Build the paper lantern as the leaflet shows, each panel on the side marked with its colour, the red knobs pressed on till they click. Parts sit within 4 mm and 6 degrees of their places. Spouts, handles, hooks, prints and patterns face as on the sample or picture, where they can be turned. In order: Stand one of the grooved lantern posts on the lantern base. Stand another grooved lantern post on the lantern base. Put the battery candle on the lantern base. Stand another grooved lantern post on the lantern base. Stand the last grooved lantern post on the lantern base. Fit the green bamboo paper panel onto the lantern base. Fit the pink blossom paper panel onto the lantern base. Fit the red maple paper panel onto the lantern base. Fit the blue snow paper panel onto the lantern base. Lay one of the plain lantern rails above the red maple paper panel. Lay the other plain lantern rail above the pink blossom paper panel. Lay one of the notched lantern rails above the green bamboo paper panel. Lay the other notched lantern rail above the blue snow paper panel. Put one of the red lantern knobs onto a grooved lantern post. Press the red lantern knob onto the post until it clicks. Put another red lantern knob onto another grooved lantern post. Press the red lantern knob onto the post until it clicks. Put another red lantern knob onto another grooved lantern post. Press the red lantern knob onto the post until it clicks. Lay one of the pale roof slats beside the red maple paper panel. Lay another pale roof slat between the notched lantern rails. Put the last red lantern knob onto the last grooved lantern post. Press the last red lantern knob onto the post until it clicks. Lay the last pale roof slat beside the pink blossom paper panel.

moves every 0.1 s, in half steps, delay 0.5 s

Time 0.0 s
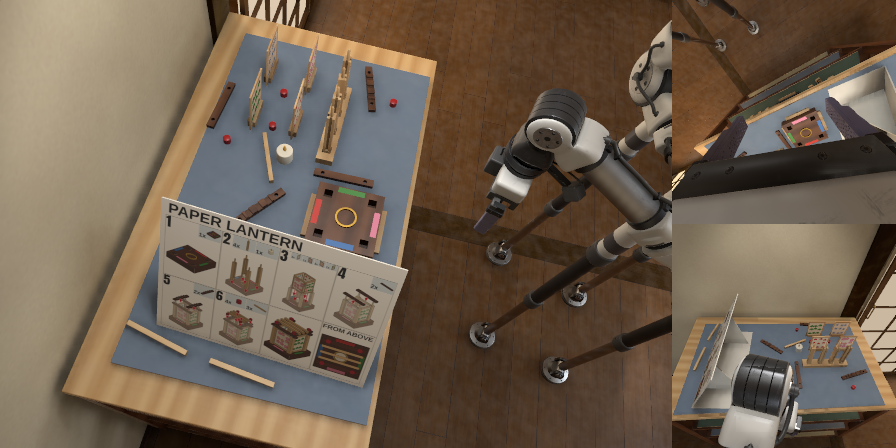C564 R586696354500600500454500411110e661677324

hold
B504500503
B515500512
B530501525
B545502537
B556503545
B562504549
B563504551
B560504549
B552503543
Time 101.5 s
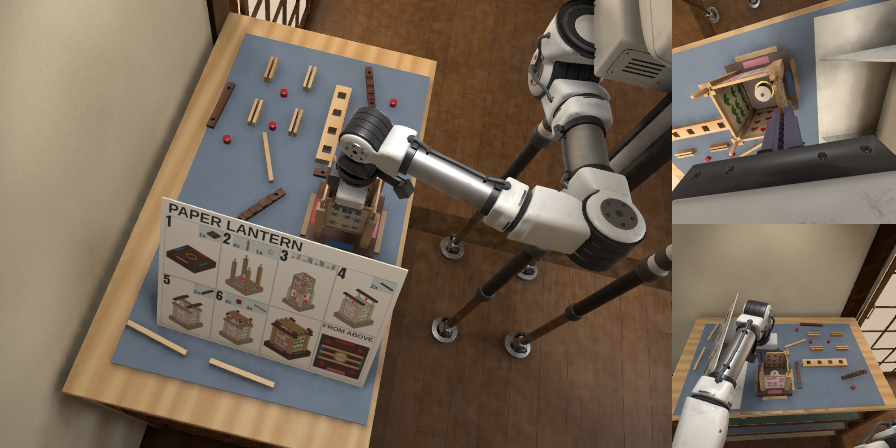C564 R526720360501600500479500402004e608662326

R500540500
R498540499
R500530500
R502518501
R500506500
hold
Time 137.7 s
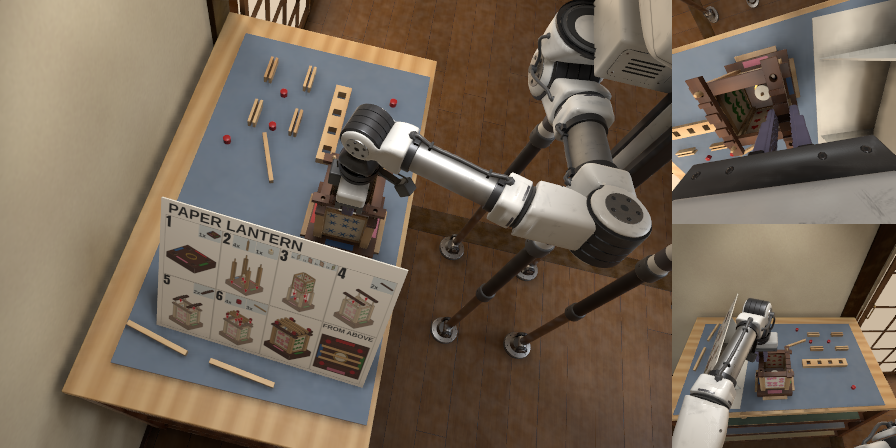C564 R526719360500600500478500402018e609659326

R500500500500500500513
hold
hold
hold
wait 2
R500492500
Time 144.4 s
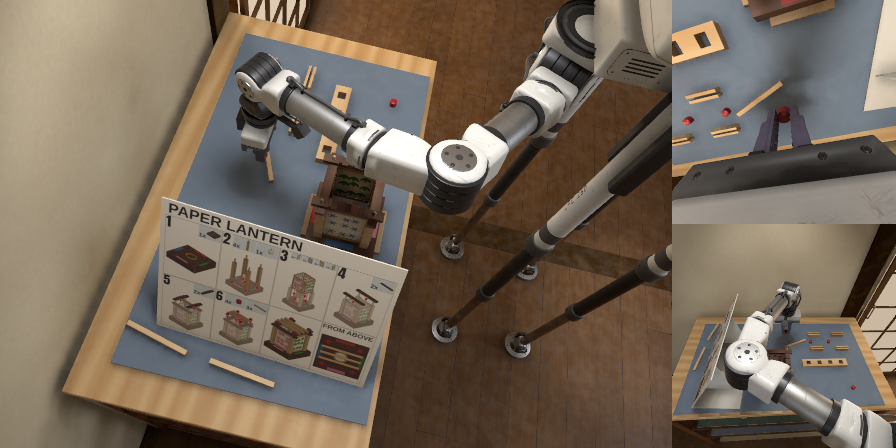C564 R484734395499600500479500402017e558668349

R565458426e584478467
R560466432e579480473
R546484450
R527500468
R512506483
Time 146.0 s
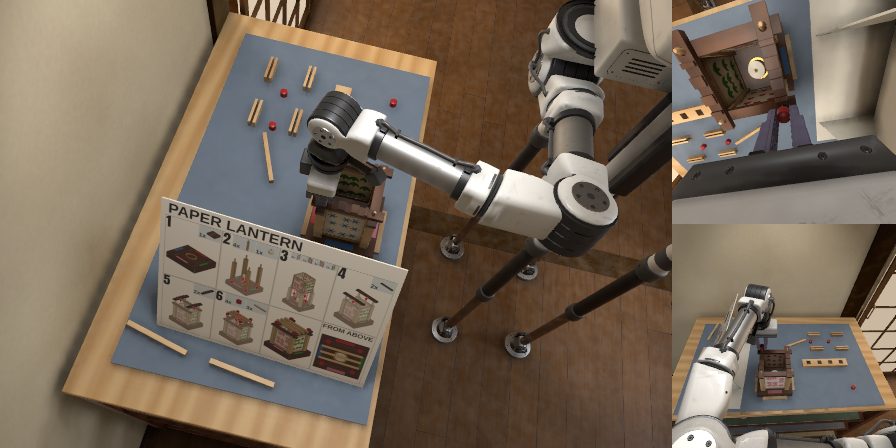C564 R513716363500600500478500402017e597657329

hold
R500502500
hold
hold
R500502500500500500510
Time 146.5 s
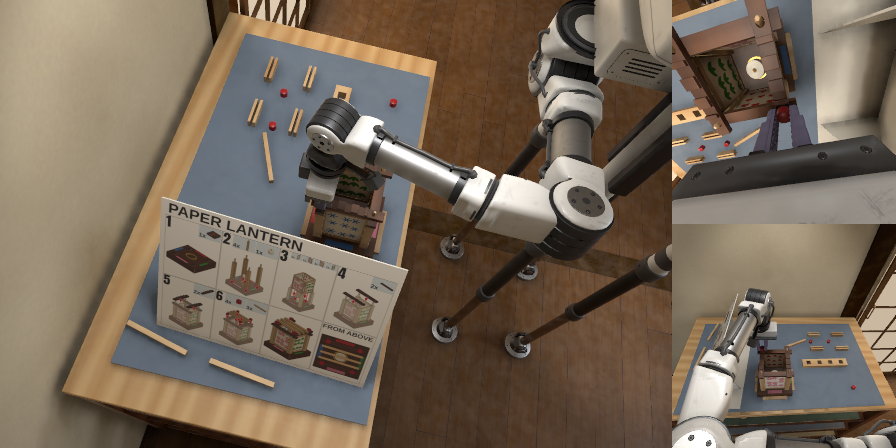C564 R513719363500600501478501402017e596660329

R500502500500500500508
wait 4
R500492500
R500476500
R501470498498500499500e503480503
R501478498e500480504
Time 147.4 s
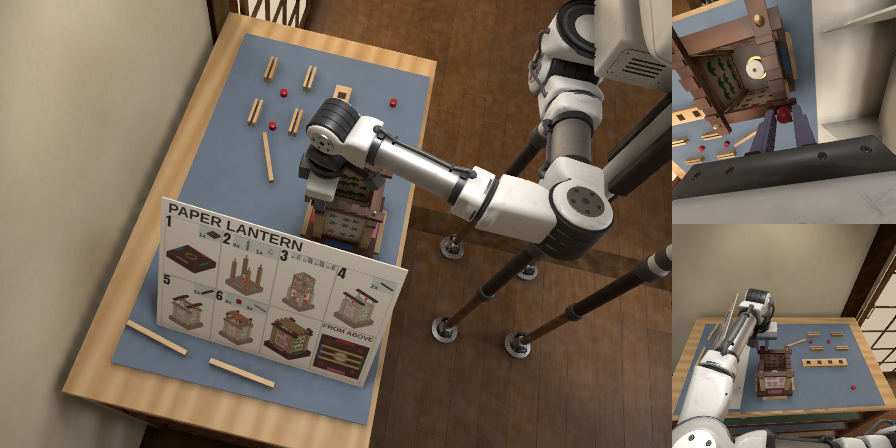C564 R513719363500600501478501402025e596660329

R500490500
hold
hold
R500500500500500500475
hold
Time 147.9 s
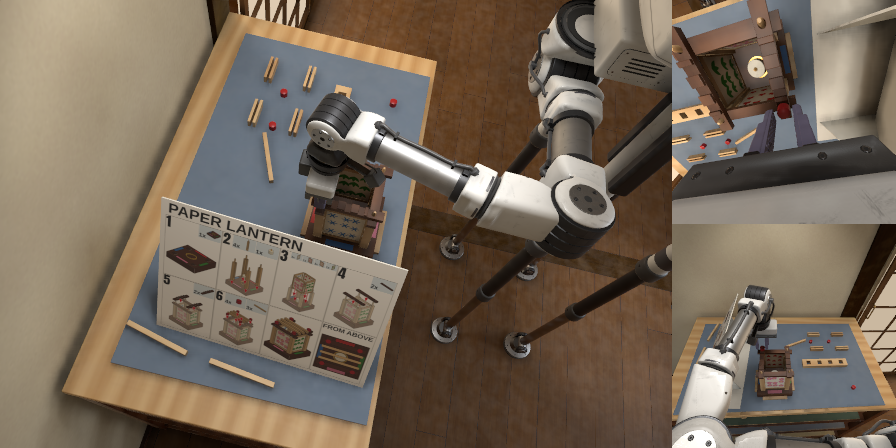C564 R513716363500600500478500402025e596658329

hold
hold
hold
hold
R500502500
R500506500
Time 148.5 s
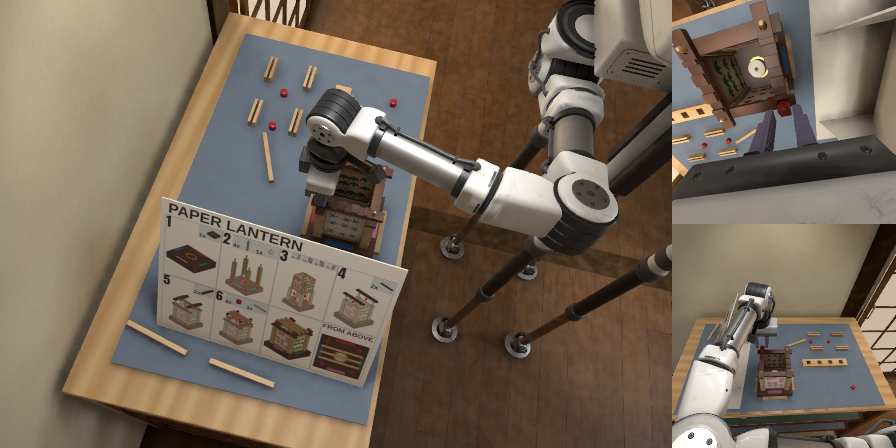C564 R513715363500600500478500402021e596657329

R500508500
R500510500
R500512500
R500516500
R500522500
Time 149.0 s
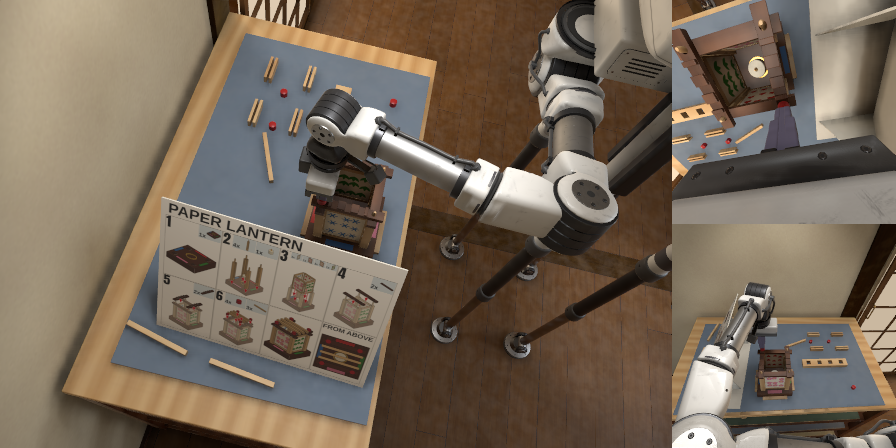C564 R513715363500600500478500402000e596657329

R500528500
R500532500
R500538500
R500542500
R500544500
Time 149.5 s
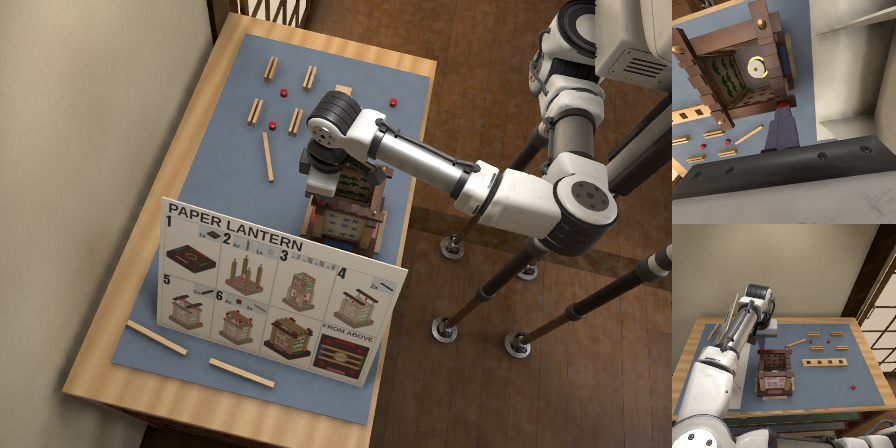C564 R513716363500600500478500402000e596657329

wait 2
R501520498
R500498500e504490502
R497482503501498498500
R495472511500496500530
R488476536502490501500
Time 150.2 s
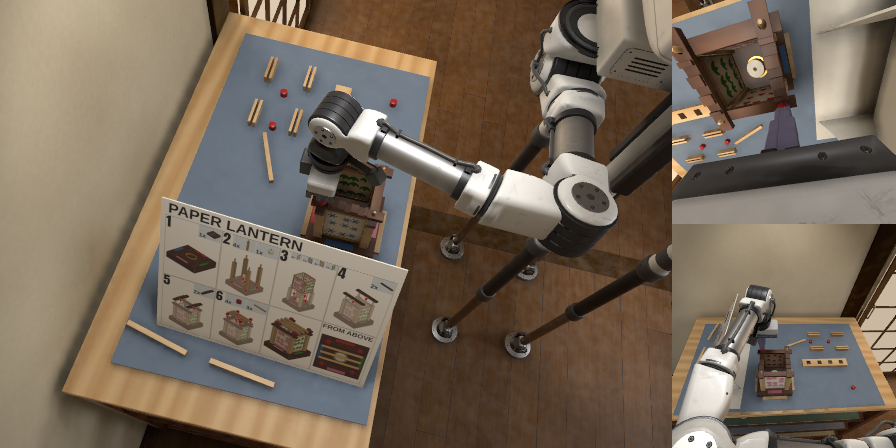C564 R513716363499600499478499402000e596658329

R476494564500486500500
R468520584500484500500e438496523
R464538591500484500500e432502527
R464548591500482500500e428510530
R465552590500482500500e427518533
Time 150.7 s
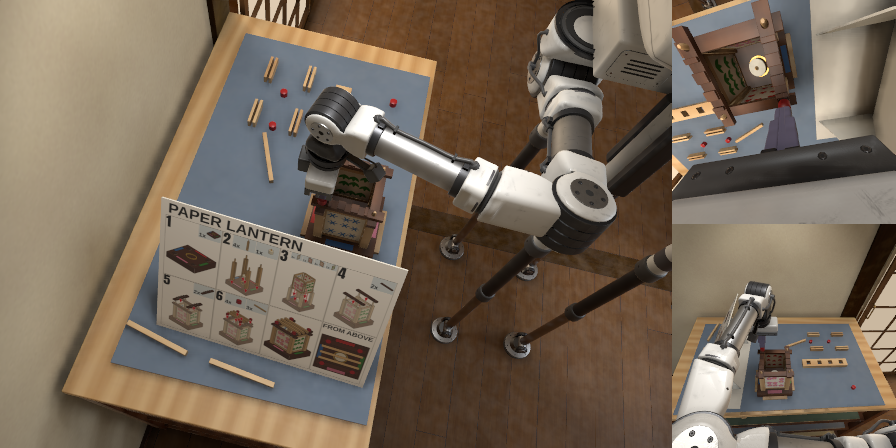C564 R513713364500600500479500402000e596656330

R466556588500482500500e431524533
R467558586501482503500e430524539
R466558588501482503500e431524544
R467558586500482500500e431528548
R469560587500482500500e431532553
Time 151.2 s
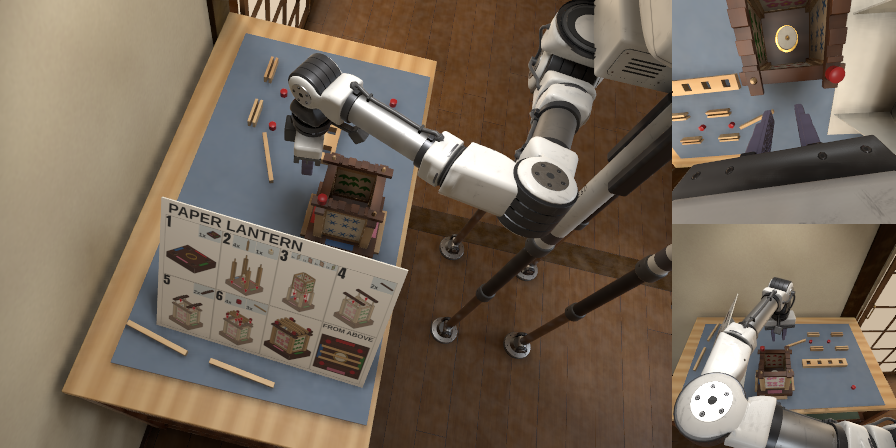C564 R505718384500600500493500400030e581656336

R468562584500482500500e434536556
R468560584500482500500e439532559
R468562584502482501500
R470560579501484503500
R474558569499486502500
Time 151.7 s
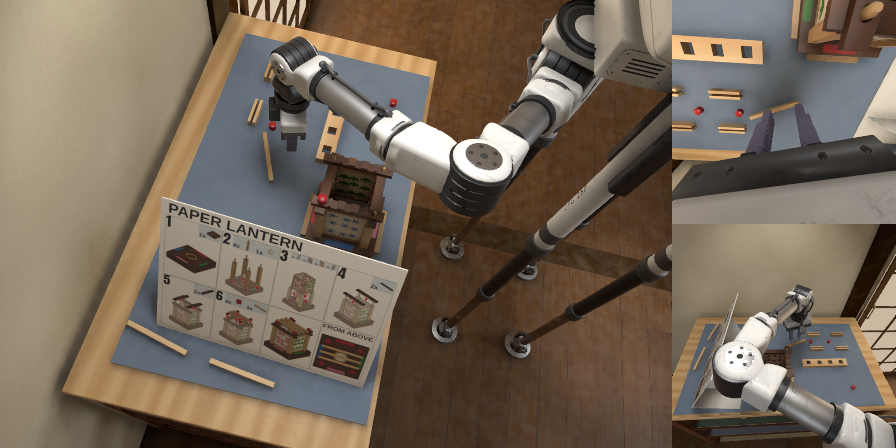C564 R496733406500600500509500400030e562662347

R480546550500488500500
R488532532500492500500
R494516513
hold
hold
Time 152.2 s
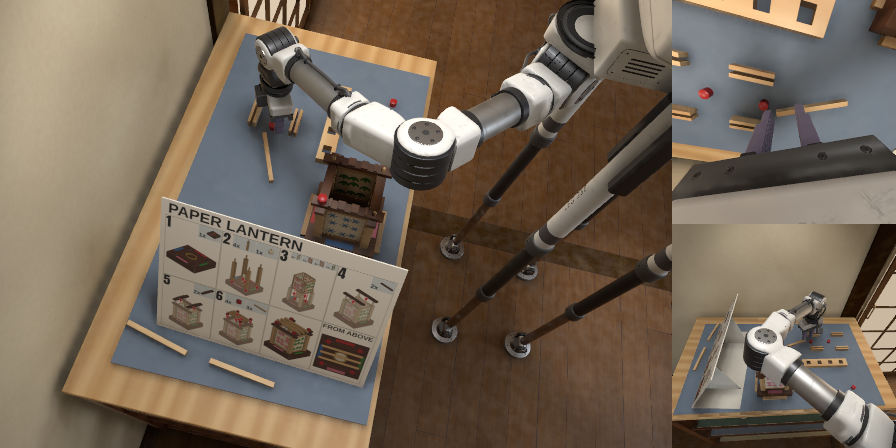C564 R488748427500600500525500403030e547671362

R500500500
hold
R500506500
R500516500e499502502
R499526502e497506503
R497532501
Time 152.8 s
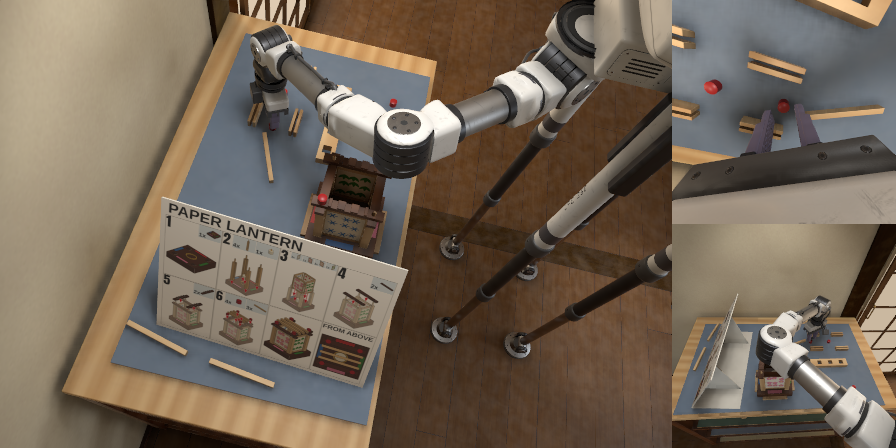C564 R485755435500600499531499405030e542676369

R500530500
R500522500
R500510500
hold
hold
R500500500502500501470
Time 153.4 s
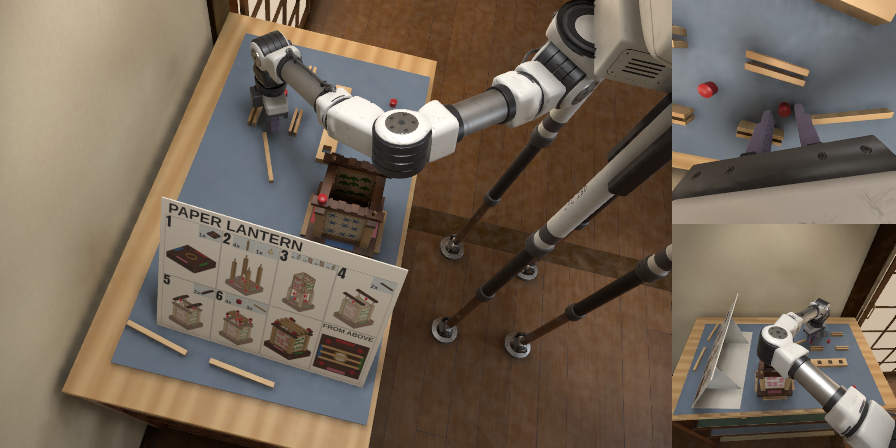C564 R485760435500600499530499405030e542678370

hold
hold
hold
hold
hold
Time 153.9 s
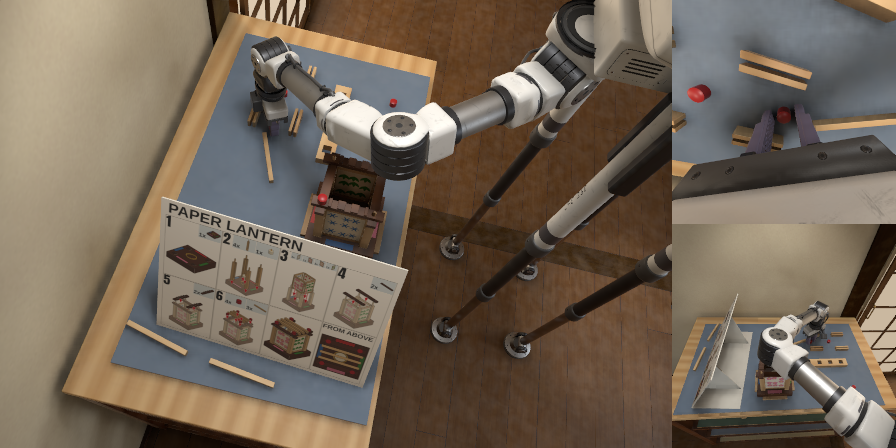C564 R485763435500600499530499405030e542680370

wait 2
R500486500
R501470498500504500500
R507444490500510500500
R513424480500514500500e515454476
R524412465500518500500e528442460
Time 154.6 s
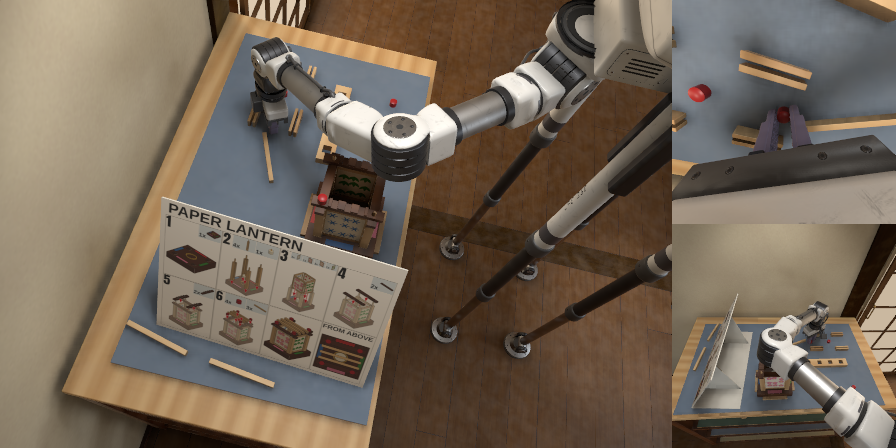C564 R485763435500600500530500405017e542680369

R534412452498520499500e539444450
R541420441498520499500e549452443
R545424437501520498500e557454440
R548432429501520498500
R552436427501520498500
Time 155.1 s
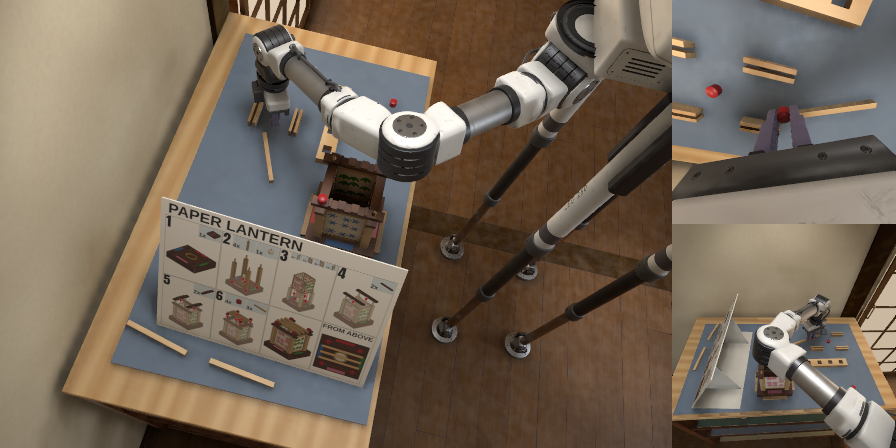C564 R487750432499600500524500403017e544674366

R552442425498522499500
R552444425498522499500
R555446424500520500500e581472450
R556450422501520498500e586474453
R553458423501520498500
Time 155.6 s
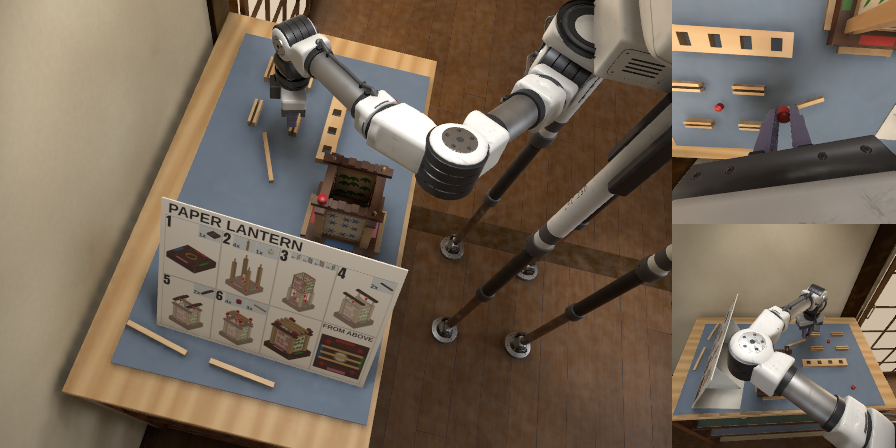C564 R498731416499600500506500400017e557662352

R548468429498518499500
R536488448498512499500
R523504468500508500500
R510510487
hold
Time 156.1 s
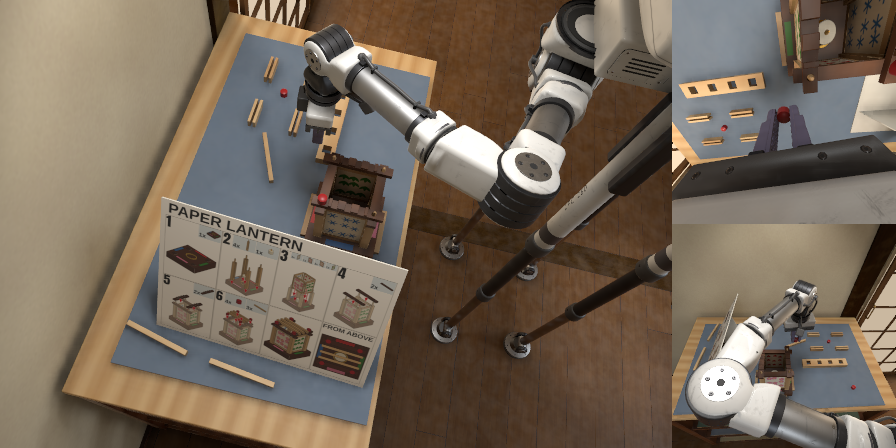C564 R512717397500600500487500401017e577655338

hold
hold
R498506499
R498510499498502499500
R500514500
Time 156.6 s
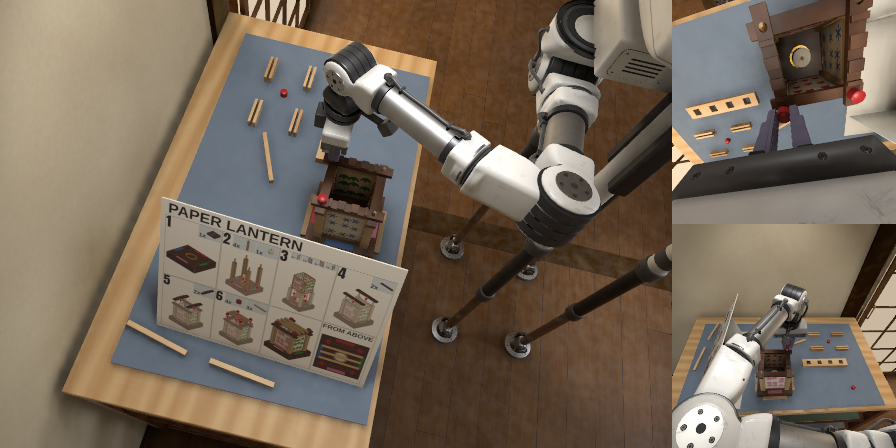C564 R519715388500600501479500402017e590656332

R500514500
R500514500
R500512500
hold
hold
hold
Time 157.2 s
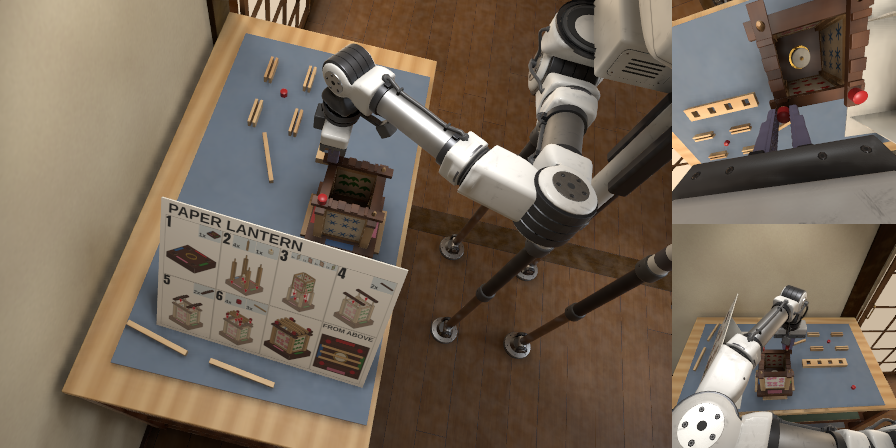C564 R519717387500600500478500402017e589656332

R500500500500500500510
R500500500500500500508
hold
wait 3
R500498500
R500486500502500501500
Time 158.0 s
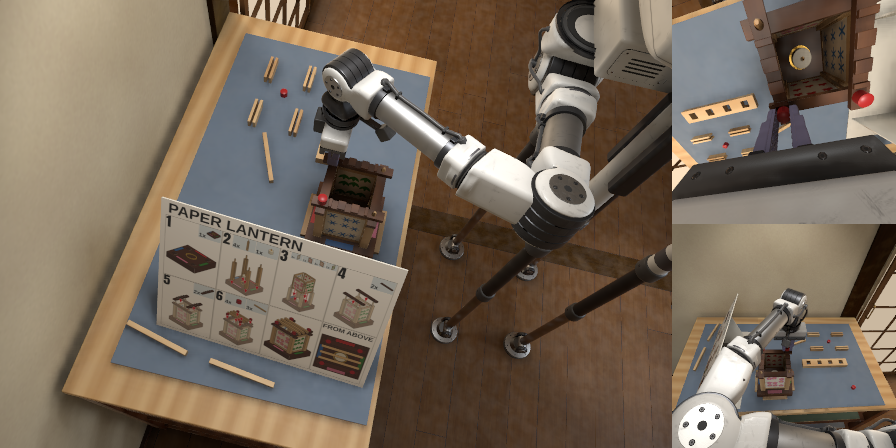C564 R519719387500600500478500402017e589657332

R500472500e509484500
R501474498
R500484500
hold
hold
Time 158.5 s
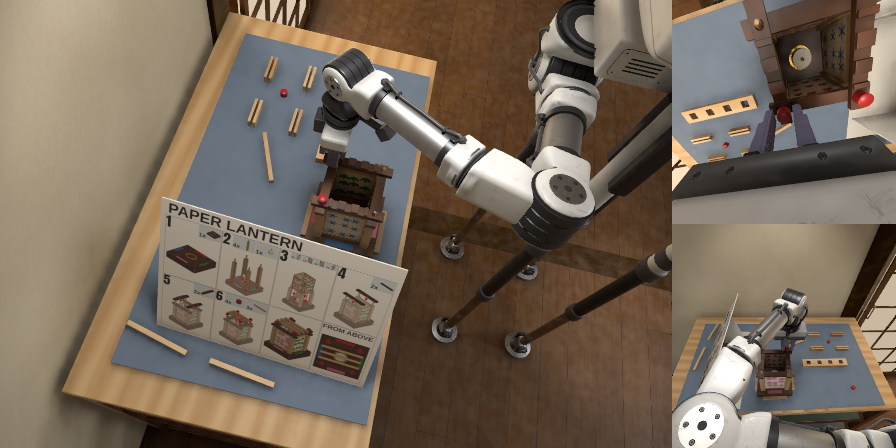C564 R519719388500600500478500402025e589657332

hold
R501500498500500500475
hold
R500500500
hold
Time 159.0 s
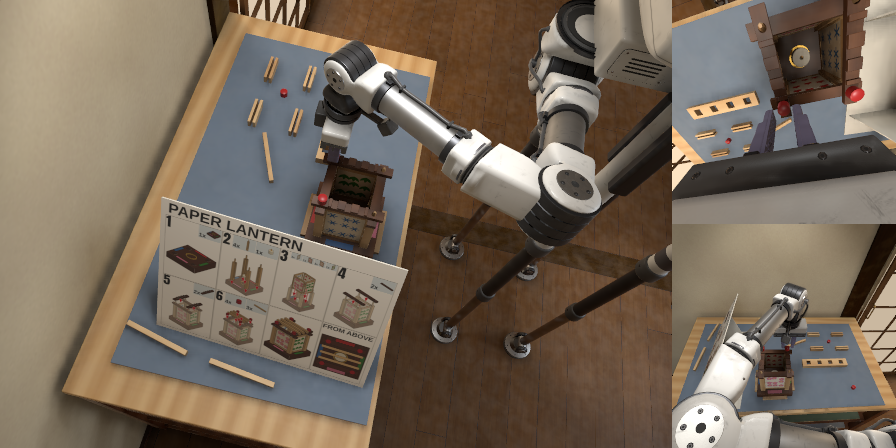C564 R519715388499600500478500402025e590655332

hold
hold
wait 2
R500502500
R500506500
R500510500
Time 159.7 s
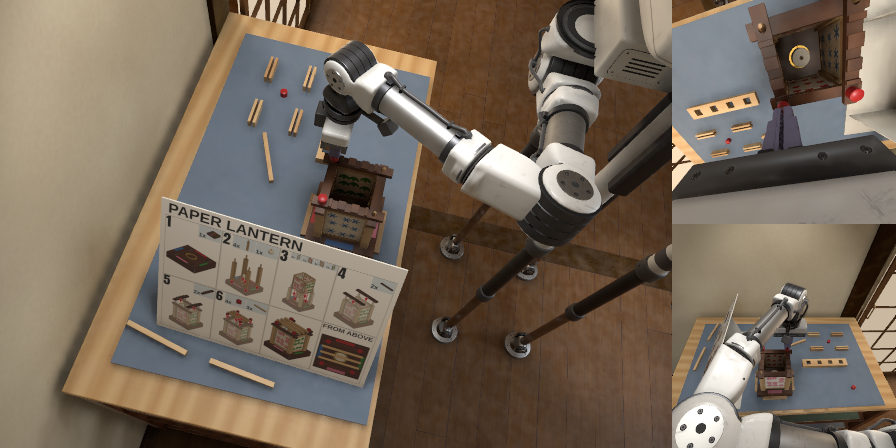C564 R519715387499600500478500402000e590655332

R500512500
R500512500
R500518500
R500524500
R500528500
R502534501
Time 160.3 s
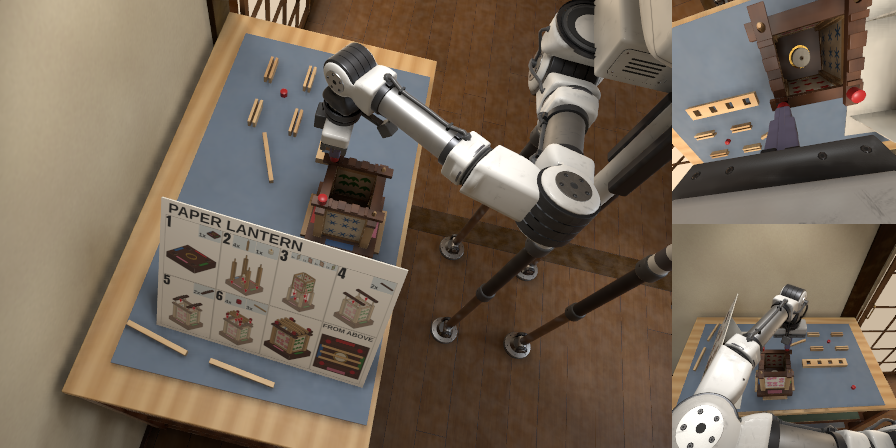C564 R519716387499600500478500402000e590656332

R500540500
R500542500
hold
hold
R500520500
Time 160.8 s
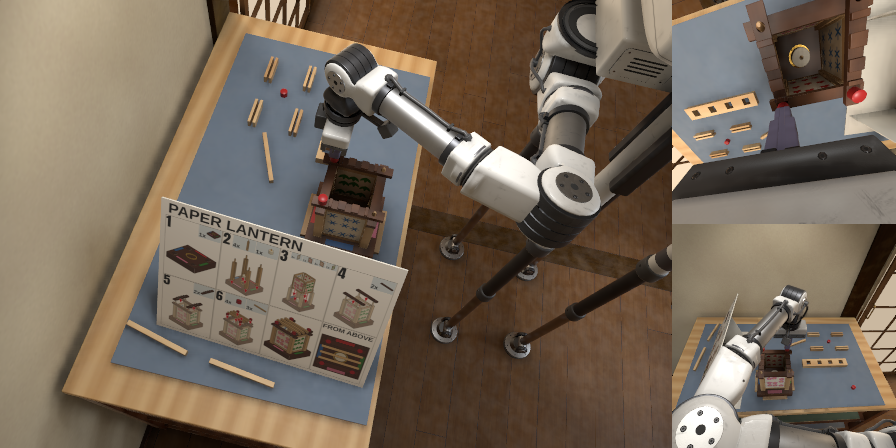C564 R519716387499600500478500402000e590656332

R500498500e501490503
R497482501
R498470510501500498530
R488476538
R475496568
R464522587e422498538
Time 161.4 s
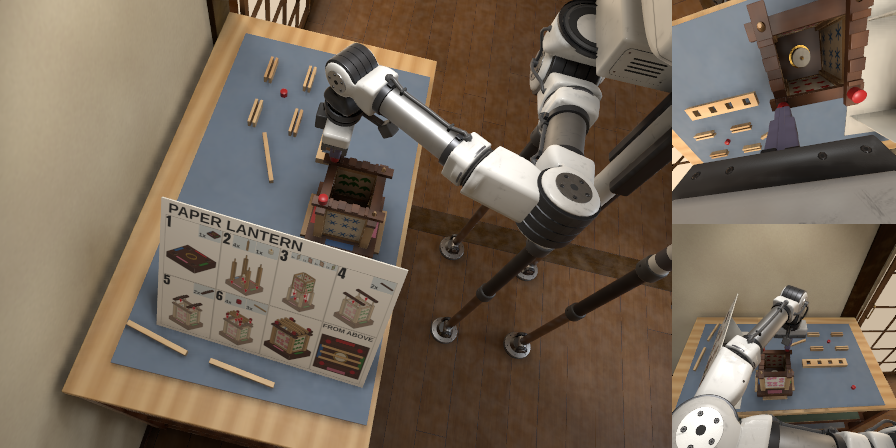C564 R519716388499600500478500402000e590657332

R464538591500498500500e417504545
R466546592e418512547
R466552592e419520550
R465556590e422526553
R465558590e424528559
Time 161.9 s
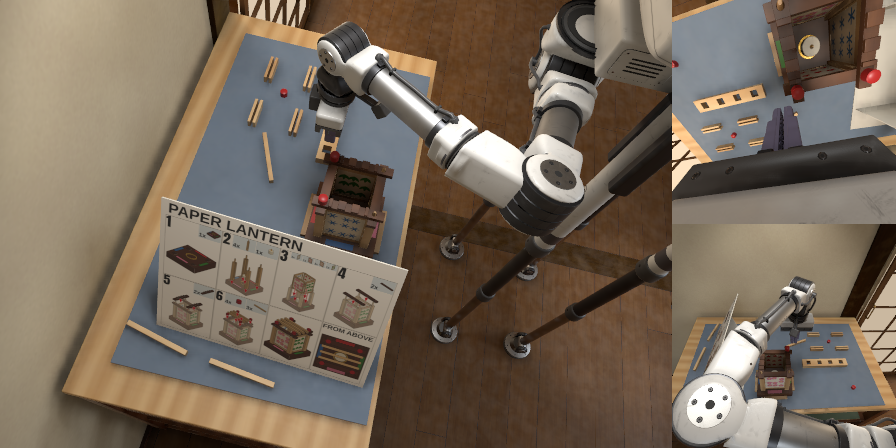C564 R515713397500600501478501402010e584654335

R466558588
R468558589499500502500
R469560587
R467560586e443532571
R467562586
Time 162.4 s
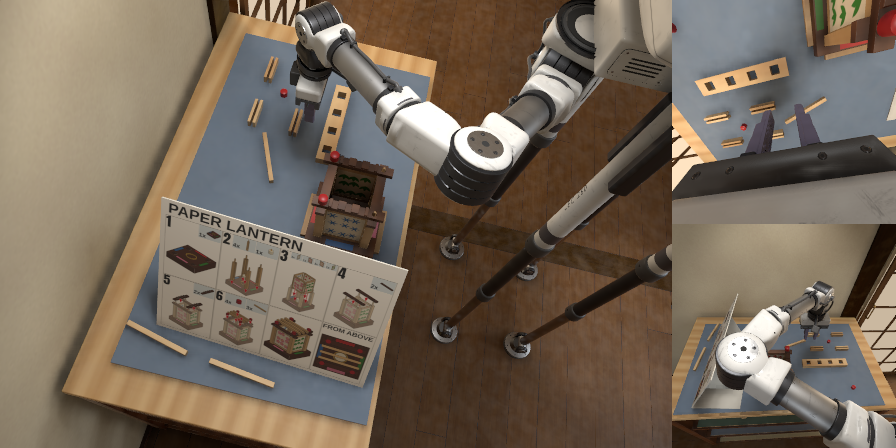C564 R506725420501600500479500402030e563657348

R468562584
R469560580
R472556573
R479546552e476528555
R488534532e488516532
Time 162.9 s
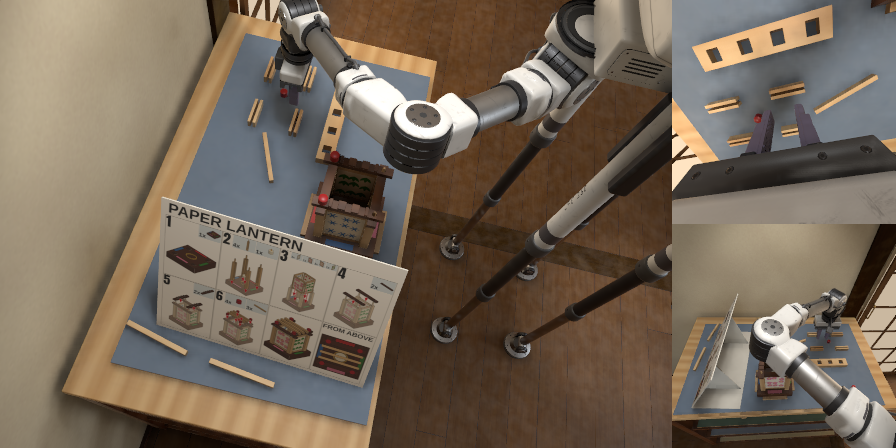C564 R497740442500600500479500402030e545666365

R494516513
hold
hold
hold
R500500500
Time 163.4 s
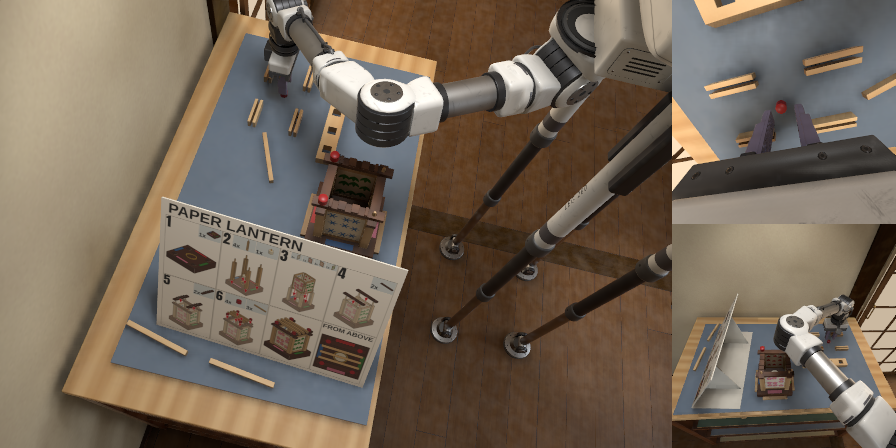C564 R491754459500600499479499402030e535676383

R498506499
R498516499
R500526500
R499530502
R499528502
R500520500
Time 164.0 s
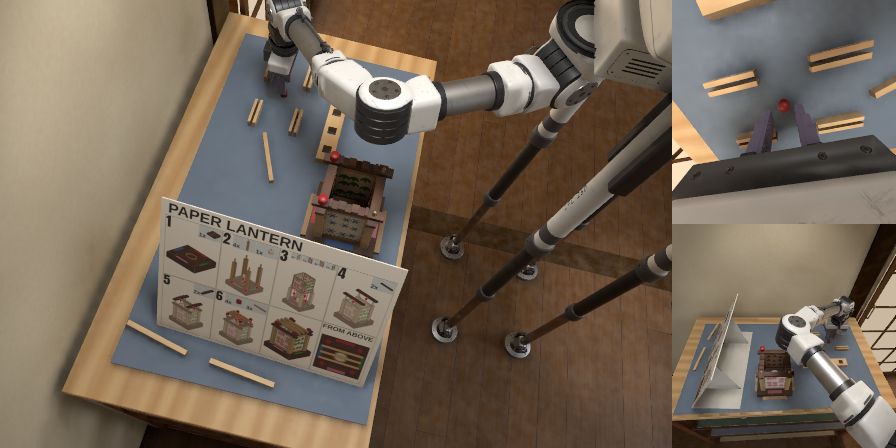C564 R490755460500600500479500402030e535677385

R501512498
hold
hold
R500500500500498500470
hold
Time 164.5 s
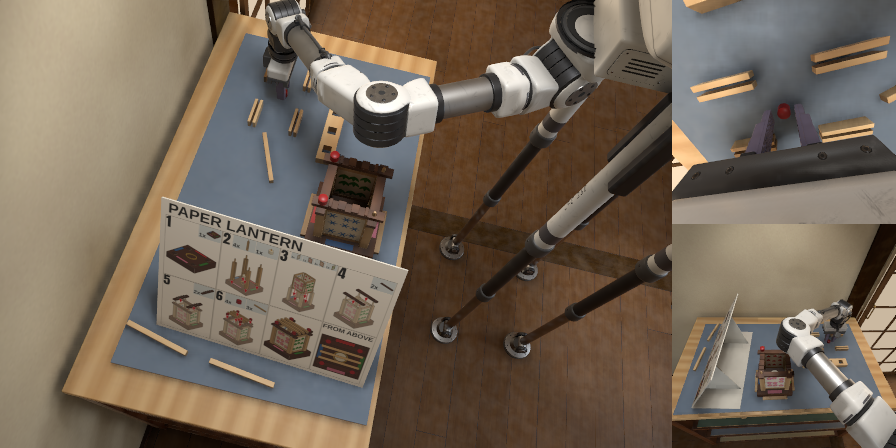C564 R490761460500600500479500402030e535680386

R500500500500500500500
hold
hold
hold
hold
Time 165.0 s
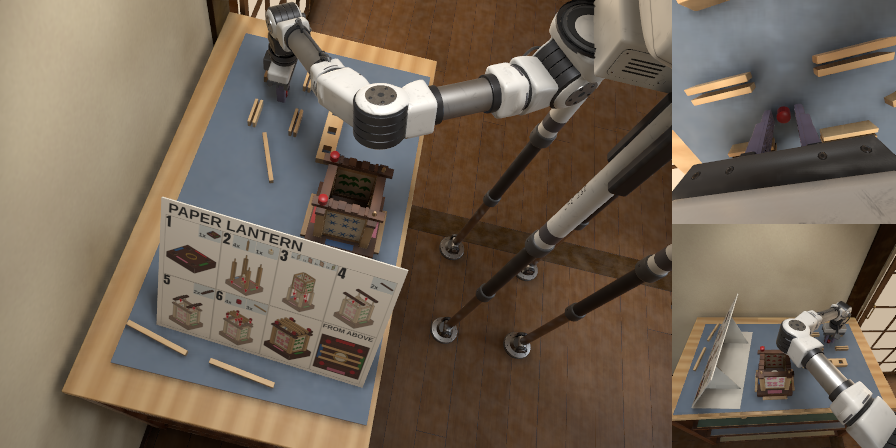C564 R490763460500600500480500402030e535681386

hold
R501486498
R505468493e502474490
R515444476
R530432456
R542428438
R550434426e541454422
R553440418e552450416
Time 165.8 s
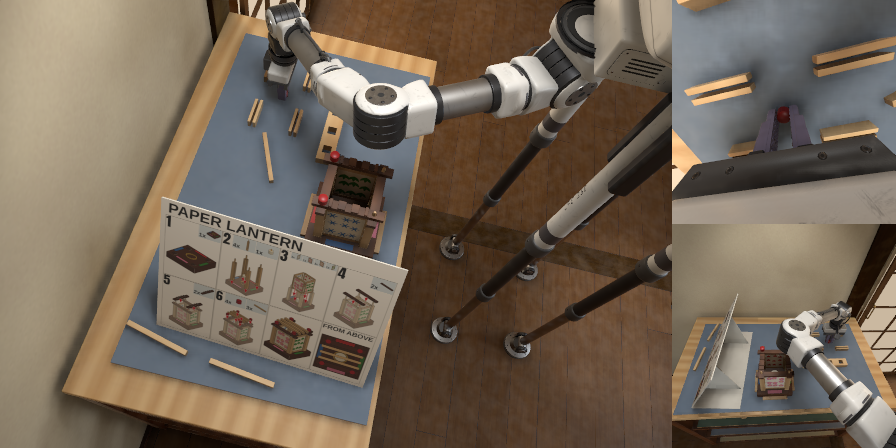C564 R490762460500600500479500402017e535681385

R556444417
R556448416
R557448414
R558452412
R560452413e587464427
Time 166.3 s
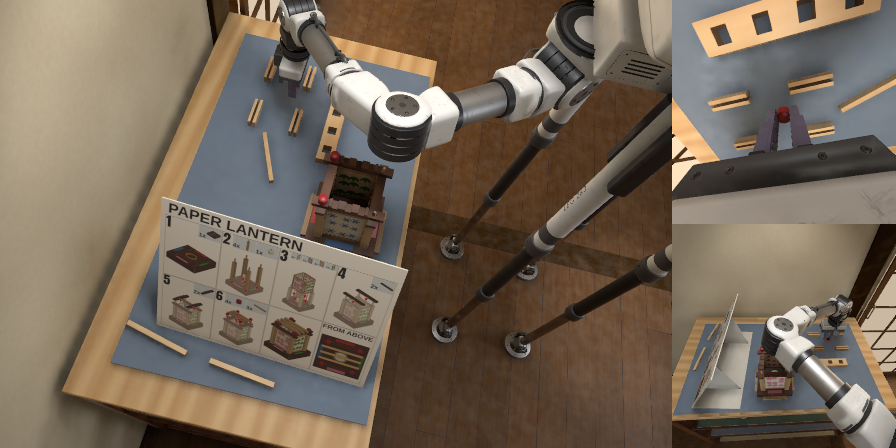C564 R498746448499600500479500402017e541670371

R560454413
R558454412
R558456412
R558458412e607480449
R561460411e613482456
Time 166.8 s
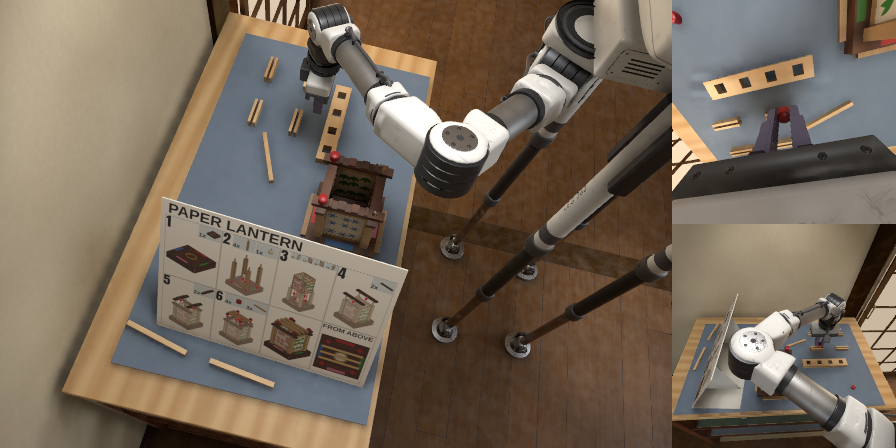C564 R513733427499600500479500402017e558661351

R559462410e617490462
R557468414e616498470
R554476421e608502477
R539492441e578506486
R525504463
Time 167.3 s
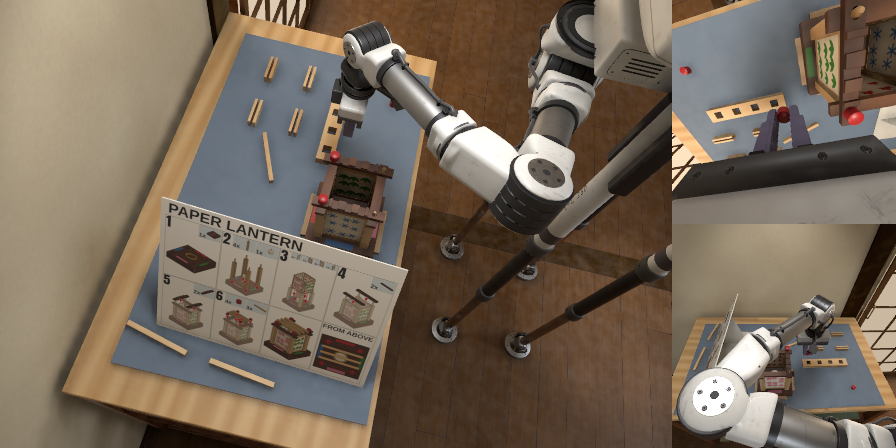C564 R528721405499600500479500402017e584654335

R510510482
hold
R500500500500502500500
hold
hold
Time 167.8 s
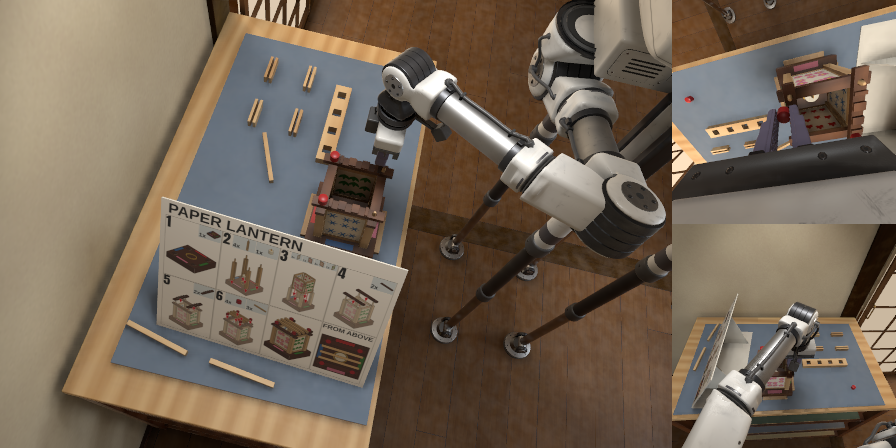C564 R542714385499600500479500402017e611654327

R498506499
R498510499
R498512499
R500512500
R500514500
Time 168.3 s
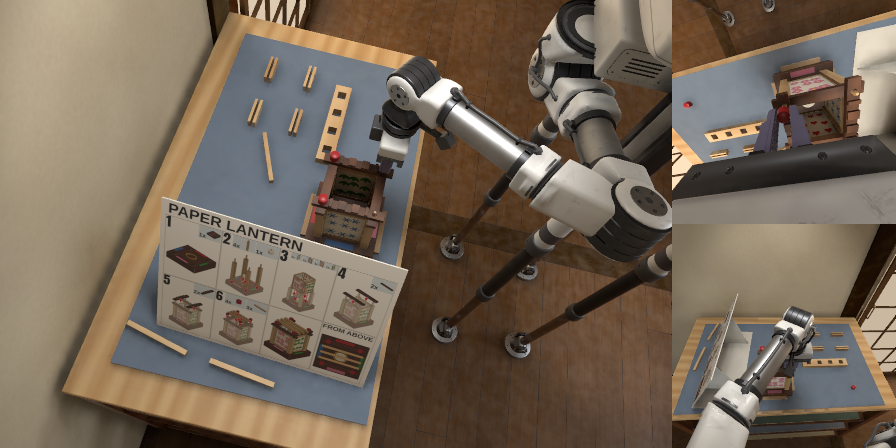C564 R543715383500600500478500402017e614655327

R500512500
R500508500
hold
hold
hold
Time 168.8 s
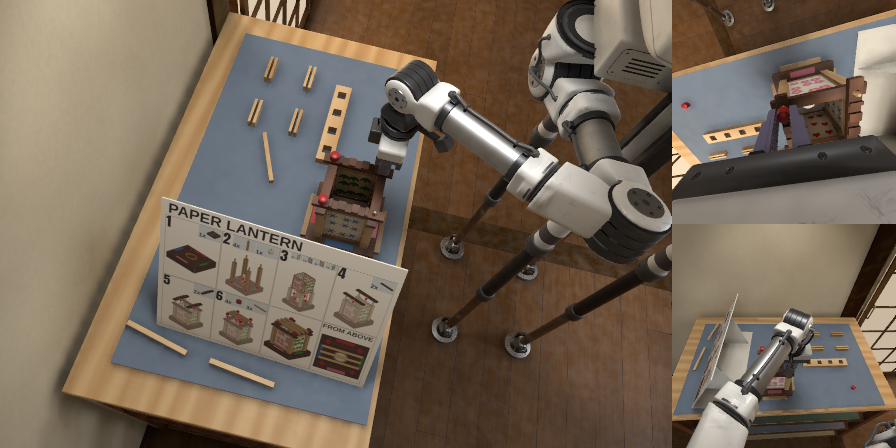C564 R543717382500600500478500402017e614656326

R500500500500500500510
R500500500500500500508
hold
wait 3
R500492500
R500476500
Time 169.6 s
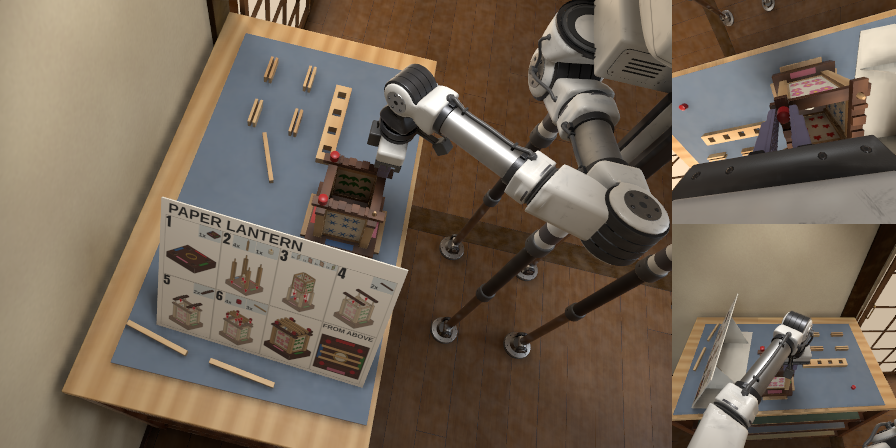C564 R543719382500600500478500402017e613657326

R500472500
R500480500
R500490500
hold
hold
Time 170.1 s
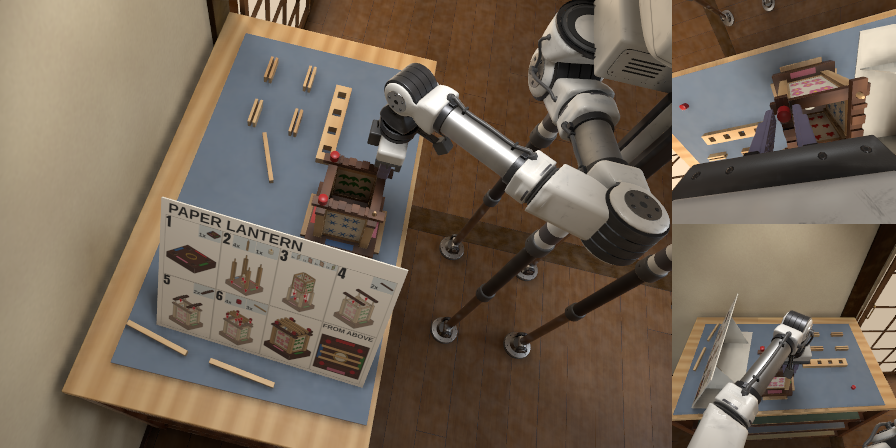C564 R543718382500600500478500402025e613657326

R500502500500500500475
hold
R500500500
hold
hold
hold
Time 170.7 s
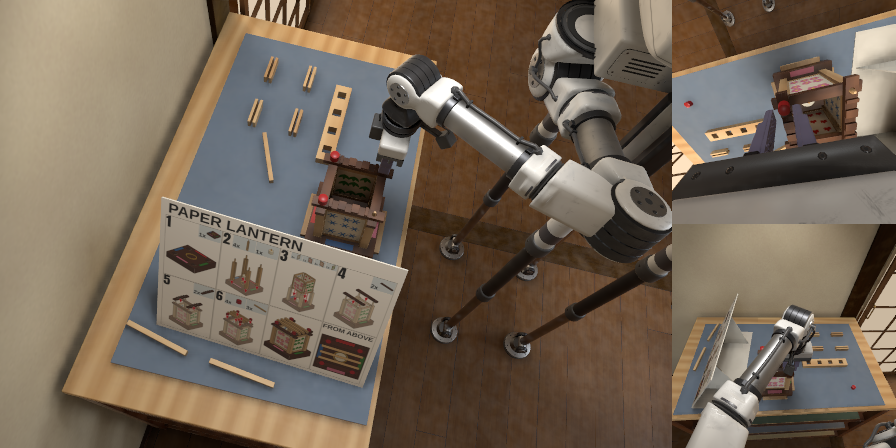C564 R543714382500600500478500402025e614655327

hold
R500504500
R500510500e503498499
R500512500
R500512500
